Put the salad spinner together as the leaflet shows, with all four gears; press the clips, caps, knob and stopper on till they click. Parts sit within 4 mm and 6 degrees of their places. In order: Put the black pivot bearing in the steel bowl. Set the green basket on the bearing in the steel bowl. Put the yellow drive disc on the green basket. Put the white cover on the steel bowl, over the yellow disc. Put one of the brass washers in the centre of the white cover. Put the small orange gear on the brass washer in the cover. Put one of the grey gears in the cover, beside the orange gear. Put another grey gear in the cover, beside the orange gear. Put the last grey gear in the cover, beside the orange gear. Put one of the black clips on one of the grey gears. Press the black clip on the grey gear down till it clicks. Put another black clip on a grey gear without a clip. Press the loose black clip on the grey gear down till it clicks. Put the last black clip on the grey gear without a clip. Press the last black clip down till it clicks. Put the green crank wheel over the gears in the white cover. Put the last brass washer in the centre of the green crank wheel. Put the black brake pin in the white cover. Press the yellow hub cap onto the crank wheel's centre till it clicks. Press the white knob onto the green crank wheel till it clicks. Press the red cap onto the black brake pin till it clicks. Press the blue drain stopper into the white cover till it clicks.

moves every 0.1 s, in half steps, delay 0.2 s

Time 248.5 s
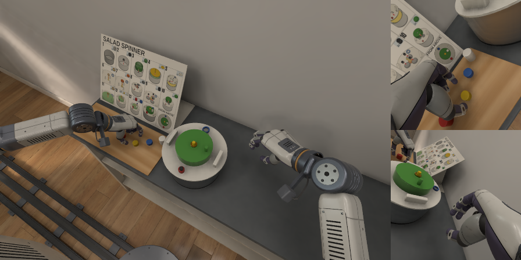C556 R547636320483594530454465582027t515526624i524568626m506568625r491540566l479539560e557617209 L438672357500600500418500443029t515484624i515423626m507457574r490459566l479461559e341618314

L500520500t500496500i500504500
L499540503t500495500i500506500
L498542501t500495500i500506500
L500532500t500496500i500506500
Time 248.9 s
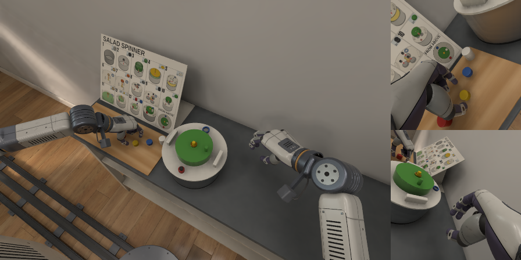C556 R547636320483594530454465582027t515526624i524568626m506568625r491540566l479539560e557617209 L438676357500600500418500443024t515481624i515426626m507457574r490459566l479461559e342619313

Lt500496500i500506500
L500506500t500496500i500506500
Lt500496500i500506500
Lt499496500i500506500
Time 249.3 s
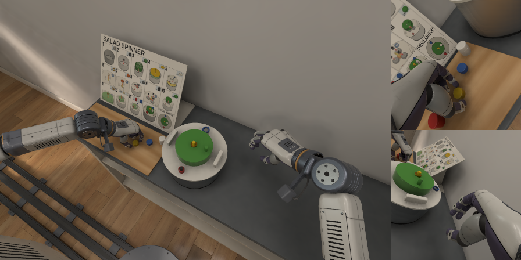C556 R547636320483594530454465582027t515526624i524568626m506568625r491540566l479539560e557617209 L438680357500600500418500443015t515475624i515434626m507457574r490459566l479461559e342620312

Lt500496500i501507500
Lt500495500i501507500
Lt501496499i501506498m500500499
Lt501492498i501509496m500500497r500500498l500500498
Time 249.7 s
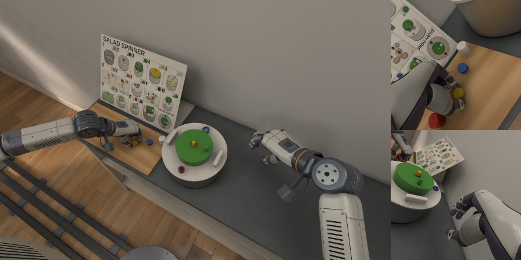C556 R547636320483594530454465582027t515526624i524568626m506568625r491540566l479539560e557617209 L438680358500600500418500443011t515473625i516438627m507457574r490459566l479461559e342620312

Lt501488496i502512495r500500497l501500497
Lm500500497
L500498500t501487497m500500497r500500497l501499497
L500486500t501488497m500500497r500500497
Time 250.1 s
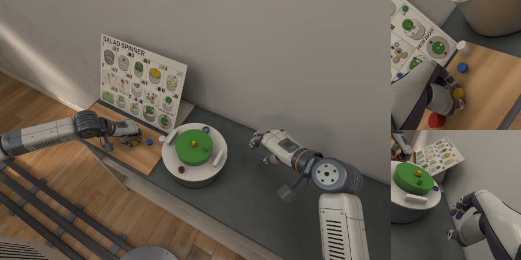C556 R547636320483594530454465582027t515526624i524568626m506568625r491540566l479539560e557617209 L438680358500600500418500443009t515472624i516440625m507456571r490459563l479461557e342620312

L504470500m500500497l500500498
L519446493m500500497r500499497l500500498
L536428486
L553416481m500500497r500499497l500499498
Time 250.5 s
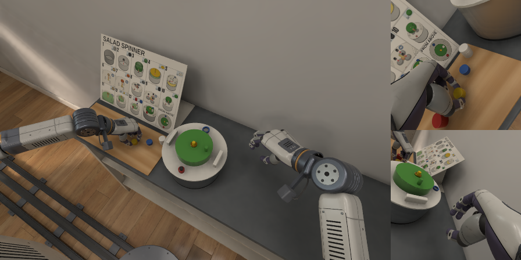C556 R547636320483594530454465582027t515526624i524568626m506568625r491540566l479539560e557617209 L439674357500600500418500443009t515472624i516440625m507456568r490459560l479460554e342619313

L565412476
L573414474m500500497r500499498l500499498
L579420473
L584426470
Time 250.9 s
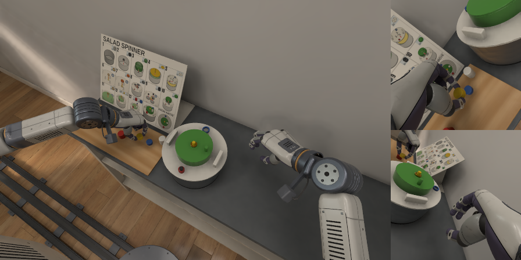C556 R547636320483594530454466582027t515526624i524568626m506568625r491540566l479539560e557617209 L451657353500600500418500443009t515472624i516440625m507456564r490458557l478459552e351621319

L590434468m500499499r500499499
L596442465
L599448463
L601452462
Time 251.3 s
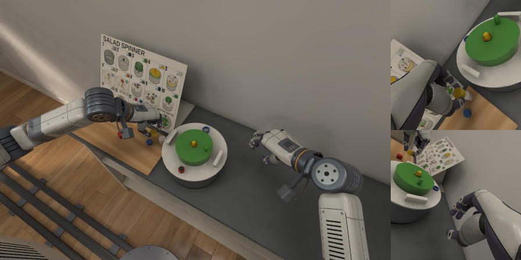C556 R547636320483594530454466582027t515526624i524568626m506568625r491540566l479539560e557617209 L469643346500600500418500443010t515472624i516440625m507455563r490457556l478459551e371624326

L599452463
L599452463
L594458466
L568486474
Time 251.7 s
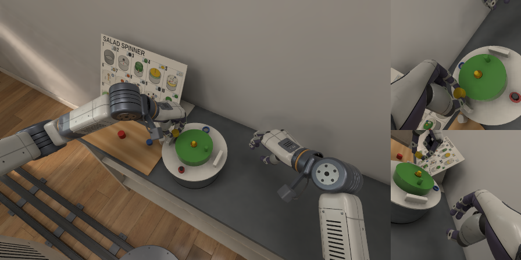C556 R547636320483594530454466582027t515526624i524568626m506568625r491540566l479539560e557617209 L491632338500600500418500443010t515472624i516440625m507455563r490457556l478459551e395624329

L538516485
L513522495
hold
hold
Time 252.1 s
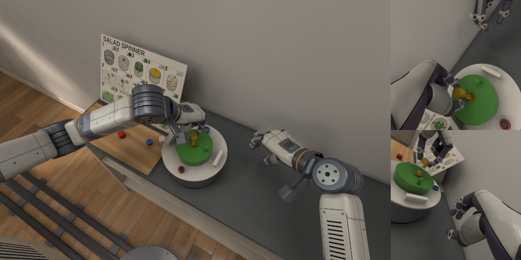C556 R547636320483594530454465582027t515526624i524568626m506568625r491540566l479539560e557617209 L499634335500600500418499443010t515472624i516440625m507455563r490457556l478459551e405623328

hold
hold
L498520501e489504502
L497536502
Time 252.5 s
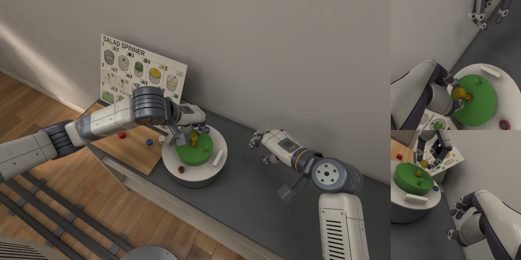C556 R547636320483594530454465582027t515526624i524568626m506568625r491540566l479539560e557617209 L499634335500600500418500443010t515472624i516440625m507455563r490457556l478459551e405623327

L498536504t502488497i501511497l500499500
L499522503
L500516500
L501512497
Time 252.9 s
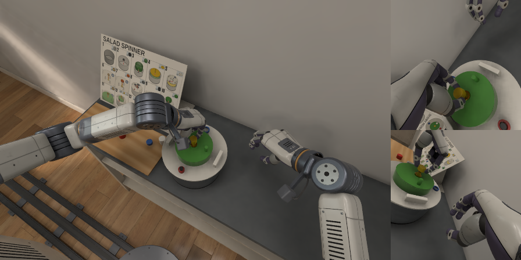C556 R547636321483594530454465582027t515526624i524568626m506568625r491540566l479539560e557617209 L498640336500600500418500443010t516472624i515439626m507455563r490457556l478458551e402625327

L499508498
hold
hold
hold
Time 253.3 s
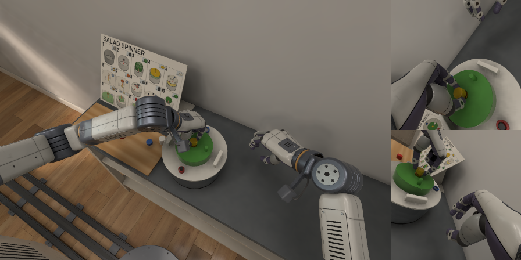C556 R547636320483594530454465582027t515526624i524568626m506568625r491540566l479539560e557617209 L498642336500600500418500443010t516472624i515439626m507455563r490457556l478458551e402626326

L500502500t502479494i504521492m500500501r500500501l501501501
L500506500t503467487i506532484
L500510500t504463483i508537480
L500514500t504463483i507538479
